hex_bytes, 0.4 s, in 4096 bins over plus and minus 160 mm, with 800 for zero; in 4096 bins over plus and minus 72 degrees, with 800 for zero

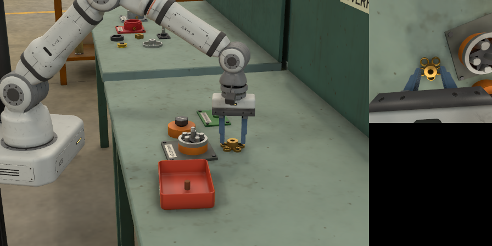R 127 653 1507, 0 100 0, -100 0 9, 44. Camera 680, 0 37 93, 100 0 0

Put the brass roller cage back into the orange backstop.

8007FE808800800800FFF
